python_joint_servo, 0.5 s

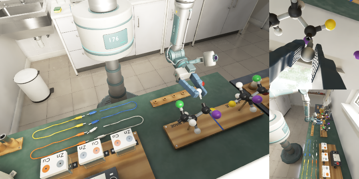R joints -27 78 102 37 -81 0, 672 160 186, 97 -17 -16, 17 98 0, 20. Torso joints 409. Base. Camera 914 -285 683, -61 31 -73, 49 87 -4
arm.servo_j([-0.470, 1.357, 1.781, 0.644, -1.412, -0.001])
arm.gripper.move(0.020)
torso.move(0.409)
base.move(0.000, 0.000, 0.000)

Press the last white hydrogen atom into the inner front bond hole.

arm.servo_j([-0.440, 1.383, 1.747, 0.613, -1.468, -0.003])
arm.gripper.move(0.000)
